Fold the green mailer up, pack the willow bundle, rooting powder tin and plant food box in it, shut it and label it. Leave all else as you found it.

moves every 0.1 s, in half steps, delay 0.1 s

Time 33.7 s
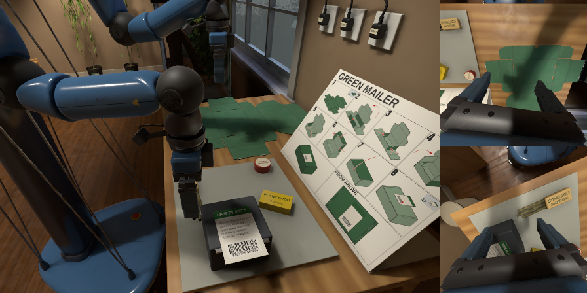C534 R484599341500600500497500600094e406541358 L498567440500600500498500600094e424534460

hold
B500499504
B498496515
B496491530
B495487543
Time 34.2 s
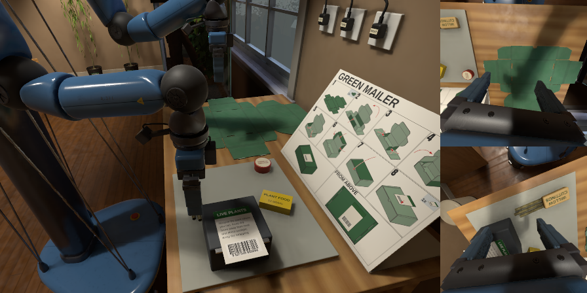C534 R486599345500600500492500600094e408541358 L496567445500600500493500600094e421534461

B495484554
B494481563
B493480569
B493479571
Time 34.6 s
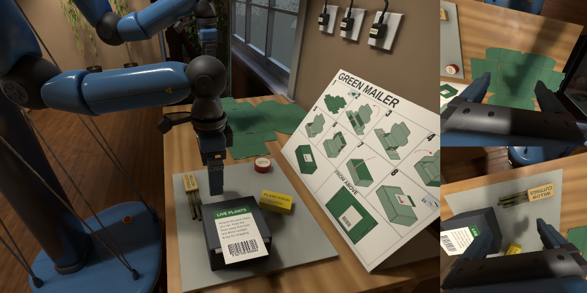C534 R495599360500600500474500597094e416541359 L486567460500600500474500597094e410534462

B493480569
B493481565
B494483558
B495486548
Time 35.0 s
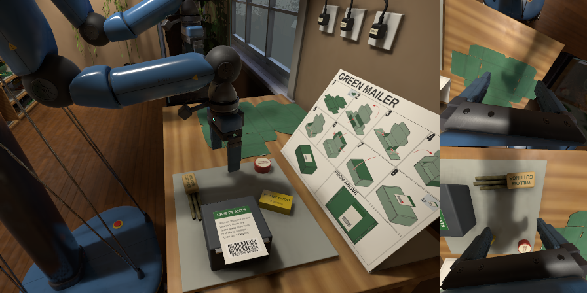C534 R501599376500600500457500590094e422541361 L474567472500600500458500591094e400534461

B497490535
B498495520
hold
hold
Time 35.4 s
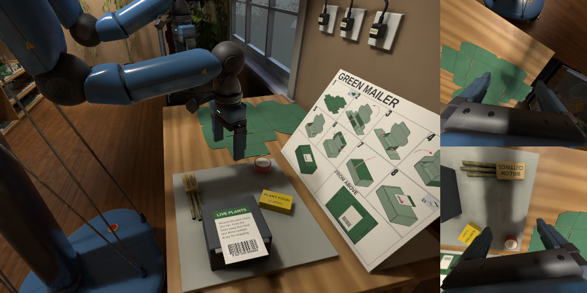C534 R503599385500600500449500586094e426541363 L467567478500600500450500586094e393534460

hold
hold
hold
R530498531502506485481 L511522526501508490481
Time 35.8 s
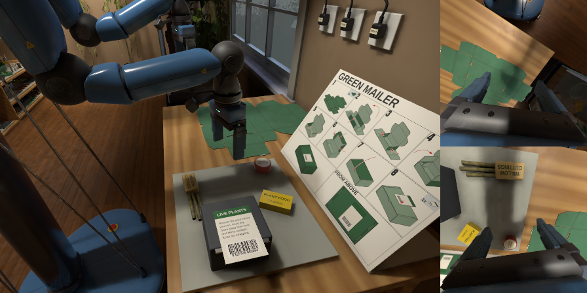C534 R503599385500600500449500586094e426541363 L467567478500600500450500586094e393534460

R560498564503512470462 L521546555504514479462
R571496579504516467500 L521556567504516476500
R571496579508516470460 L522556568504518476460
R572496578510516470460 L524556567507518477460
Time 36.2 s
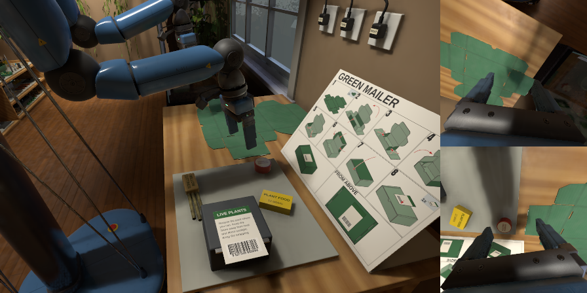C534 R515598398519598501458507591083e429540366 L471577489514599501459505591073e390535462

R571496576513516471460 L525554564508516479460
R570494574515516475460 L524554563510516482467
R572494573516516476460 L525554564513516483463
R571496576515516479467 L523554565511516484500
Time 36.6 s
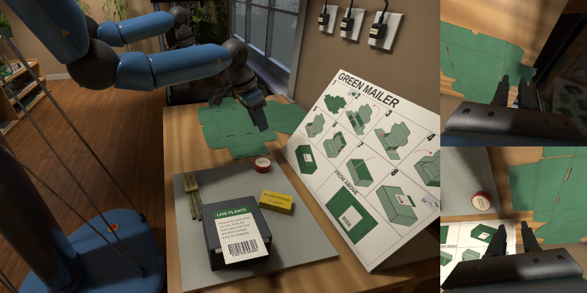C534 R533598416541591507473505596018e439536374 L478591505530595505473503596008e388535467

R565496573515514482500 L521550562511514487500
R541496545510508489500 L515530540508508490500
R514496515 L504508514
hold
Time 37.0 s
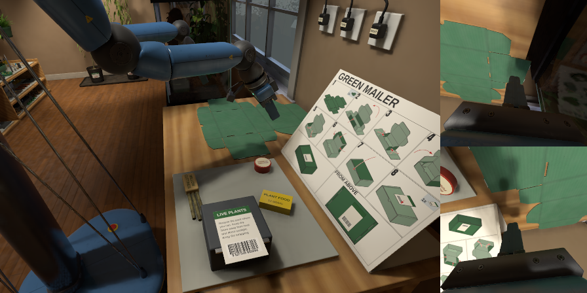C534 R543597426548587510480500598000e446532380 L481598514536593507480500598000e390533471

hold
R499500498
hold
R501504502 L501506502
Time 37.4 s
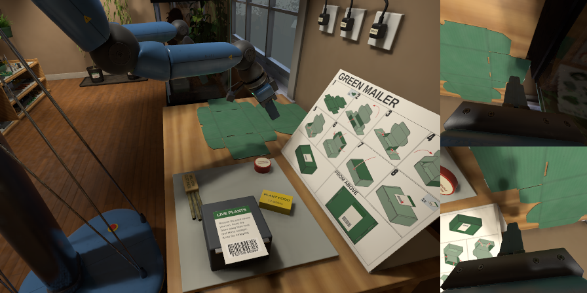C534 R542597426549587510479500598000e446532380 L481597513537593508480500598000e390533470

R501516502e500518500 L501518502e500516500
R500534500e500536500 L500534500e500534500
R499546498e500544500 L499546498e500542500
R500548500e500540500 L500548500e503540501
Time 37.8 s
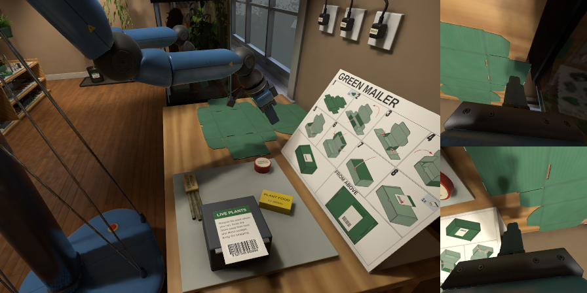C534 R542603426549587510479500598000e446536380 L481603514537593508480500598000e390537471

R500546500e500540500 L500544500e503540501
R500538500e500542500 L500538500e500540500
R499524498e496542498 L500526500e499540498
R499510498
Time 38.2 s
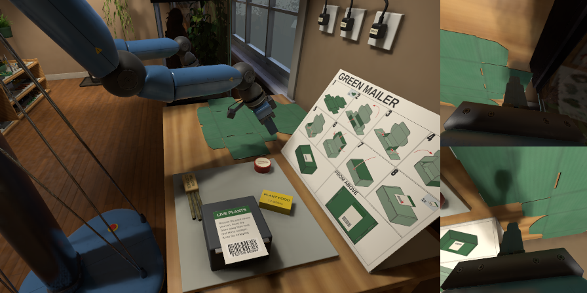C534 R542613426549587510479500598000e446547380 L481613514537593508480500598000e390548471

hold
hold
hold
hold
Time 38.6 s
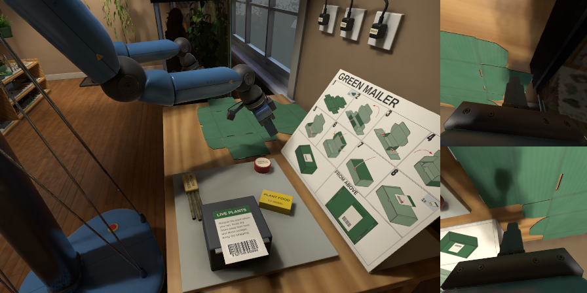C534 R542613426549587510479500598000e446547380 L481613514537593508480500598000e390549471

R499528503500502500500 L502530503
R499554503 L505556504
R499550503500502500500 L504552502
R498532504 L503532498500502500500
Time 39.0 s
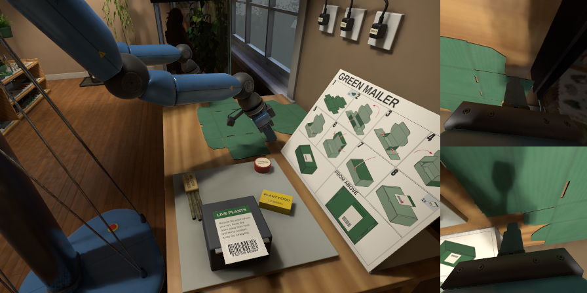C534 R542621426549587510481500598000e448546381 L482622514537593508480500598000e393547472

R485514509 L514514489
R471504513 L521504480500500500500
R463502504 L504504479
R462502490499500503500 L479504480
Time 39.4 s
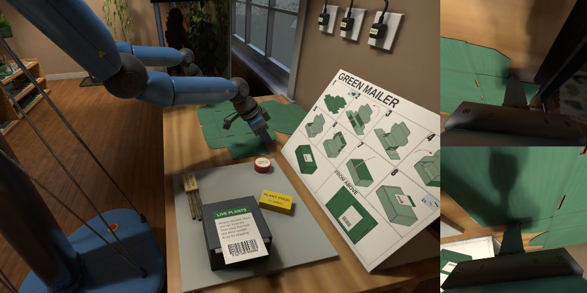C534 R538623428549587510481500598000e447546382 L484623512537593508481500598000e395546472

R454502481499500505500 L459504478
R443502478500500507500 L446504472
R432502476500500507500 L435504469
R425504473500498507500 L429504468
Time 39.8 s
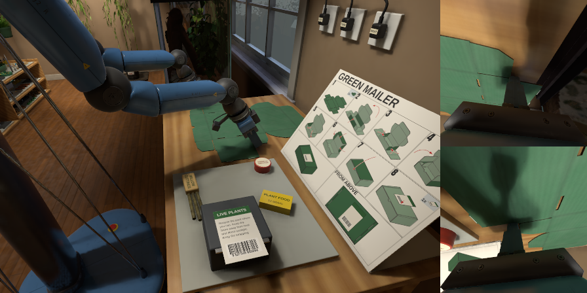C534 R526623423546588508481501598000e434553375 L473623507537593508481499598000e382553465

R424504471500498507500 L427504464
R424504471500500507500 L427504464
R424504471501500509500 L428504466
R425504473501500509500 L430504465
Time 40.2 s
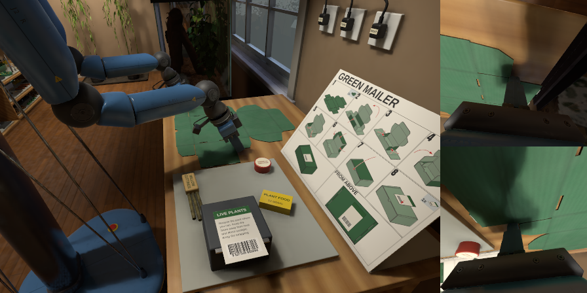C534 R512623417543590508481500598000e424557368 L459623501537593508480499598000e370557459

R430504477500500507500 L433504470
R435504481500500507500 L439504476
R445504486500500507500 L449504482
R458500493501502506500 L459498483497500499500
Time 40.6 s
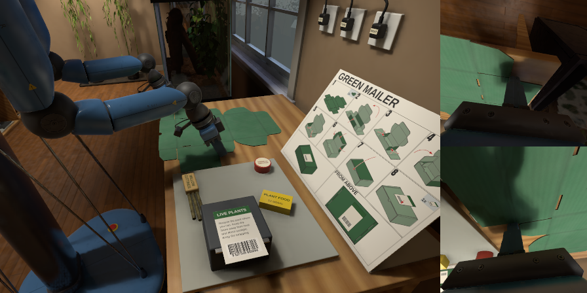C534 R498623412539592507481500598000e413558361 L446623496537593508481499598000e357558452

R481478495511516510500 L474476476490502495500
R502454499524536516510 L490452464479502485510
R510458501537560527500 L501456436465502472508
R510476501545578536516 L504472414454502462510
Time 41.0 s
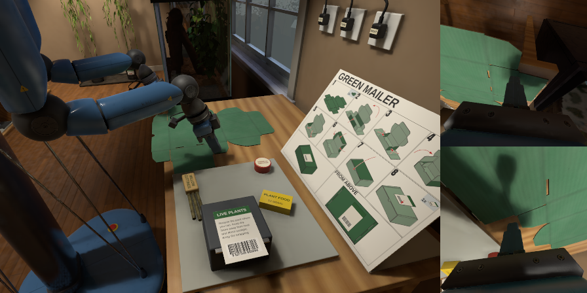C534 R495617411532594512501487599000e410559358 L441617490544590497482512598000e350558448

R510484501546586542500 L504480409446498458500
R508484502546586545510 L501482416442492458508
R508484502542586550500 L495486426439486460500
R508486502539584553507 L490490433438480463509
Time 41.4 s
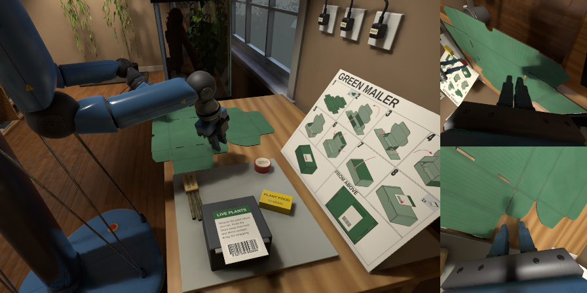C534 R497613411515594530567468567023e415558360 L441613471569565467489554583014e342557441

R509484504537580557500 L485494444439474464500
R508484502534578564507 L481500453440470466504
R508484502530574569500 L475504462442468470500
R508486502528570574507 L471508471443464476507
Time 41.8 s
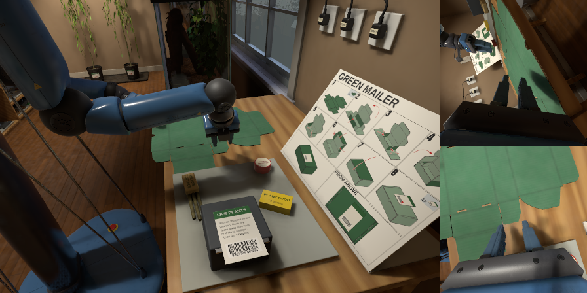C534 R499609412496584554600505501037e424557361 L437612458590523463494590542022e336555433

R508486502527566580500 L466512483446462481500
R508484502524562583506 L463516492453462484500
R508484502520556588500 L464522498463468489500
R507486503518548592506 L472530503473476493500
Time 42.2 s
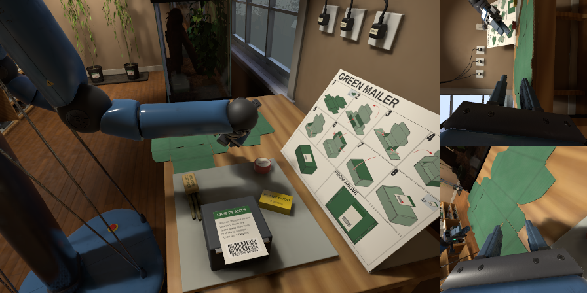C534 R501607412481565573575558467050e432555360 L430616455598504482498599510029e332554431

R507486503516542596500 L484538505486486497500
R508488502512534591500 L495544503495494499500
R505492501506520557500 L499528503
L500508500
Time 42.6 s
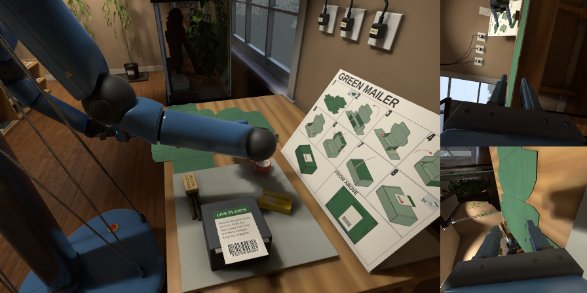C534 R502604413469537587508593463056e447550359 L427624456600500492500600500029e336555436

hold
hold
R499500498500500500500
hold
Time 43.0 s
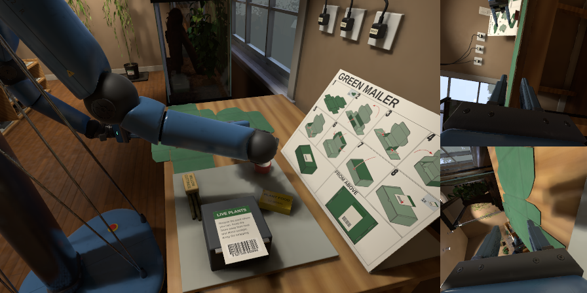C534 R502604412469537587507593463056e447550359 L426624456600500491500600500029e336555436

L509500504500498500500
L520500509
L527500514500496500500
L531500516
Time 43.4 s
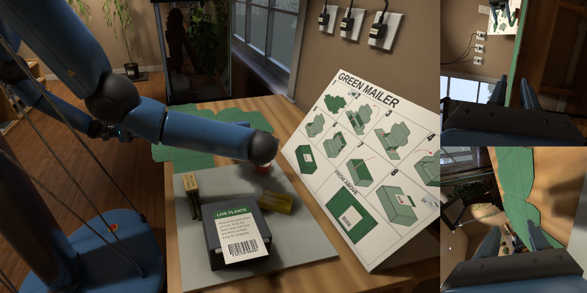C534 R502604412469537587507593463056e447550359 L430624458600500493500600500029e337556439

L523500512500498500470
hold
hold
hold
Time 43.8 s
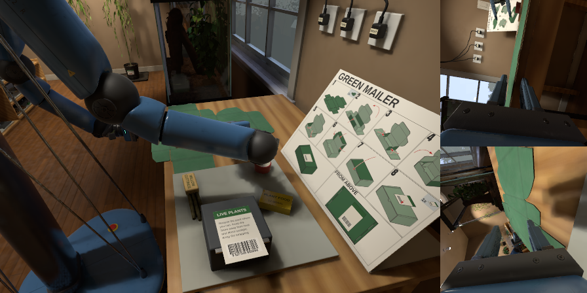C534 R502604412469537587507593463056e447550359 L433624459600500494500600500029e338557441

hold
L500500500
hold
hold
L500496500496500500500
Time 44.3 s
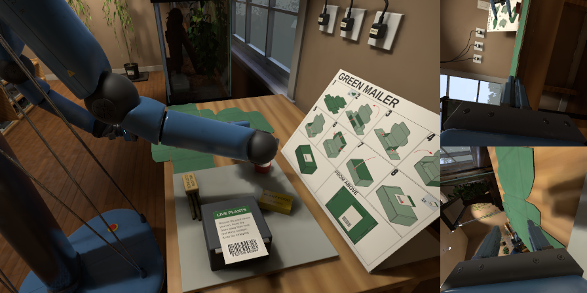C534 R502604412469537587507593463056e447550359 L433624459600500494500600500003e338557441

L500490500490500499500
L500484500486500497500
L499482503485500495500
R496504512 L499482503485500495500
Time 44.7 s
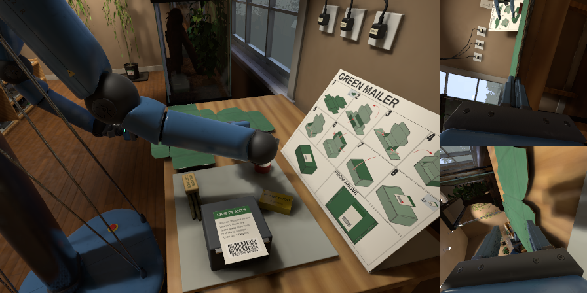C534 R502604412469537587507593463056e447550359 L433622459600499494501600494003e337556440

R489512532 L499482503484498496500
R485516544500498500500 L499486503487500498500
R482516548 L498494501495500499500
R488512538500500500460 L500498500
